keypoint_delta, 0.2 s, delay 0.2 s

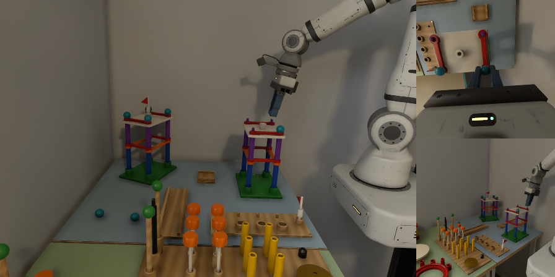R 222 199 980, -21 98 0, -1 -1 100, 21. Camera 433, 1 29 96, 100 -4 0

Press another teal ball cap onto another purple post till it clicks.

R500505500499500521500500479
